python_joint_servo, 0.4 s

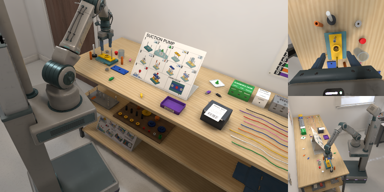R joints -26 42 25 85 -19 58 -54, 491 388 111, -1 0 -100, 94 33 -1, 70. Torso joints 503. Base. Camera -116 -840 751, 49 61 -62, 81 -58 7
arm.servo_j([-0.452, 0.736, 0.432, 1.475, -0.328, 1.014, -0.942])
arm.gripper.move(0.070)
torso.move(0.503)
base.move(0.000, 0.000, 0.000)

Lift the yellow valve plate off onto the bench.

arm.servo_j([-0.471, 0.828, 0.398, 1.511, -0.369, 0.886, -0.915])
